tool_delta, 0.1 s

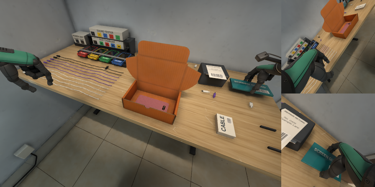R 538 350 407, 0 100 -1, 39 0 92, 77, tips 15 1 125, 24 93 126, 6 93 125, -10 43 56, -22 42 51. L -329 236 273, 1 100 0, -74 1 -67, 18, tips 15 -24 124, 15 -71 126, 6 -43 74, -10 -41 66, -22 -39 60. Base. Head 0 31. Camera 1195, 0 71 70, 100 0 0

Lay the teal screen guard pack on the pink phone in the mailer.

R500461464500500501485t500510500i500496501m500493500r500499500l501500500 L500500500500500500501t500500500i500500500m500500500r500500500l500500500 B500500500
